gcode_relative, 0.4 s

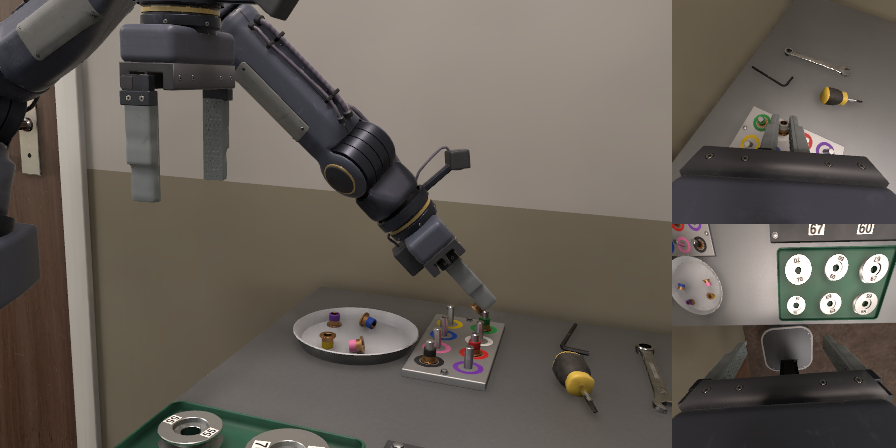R 483 -6 237, 0 0 -100, 0 -100 0, 110. L 726 275 69, 67 20 -72, 28 -96 0, 13. Camera 761 -518 327, -26 94 -22, 96 27 3

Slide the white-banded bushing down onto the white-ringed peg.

T2 G91 G1 X4.1 Y0.1 Z-1.3 A0.6 B-2.4 C-0.6 S9.7
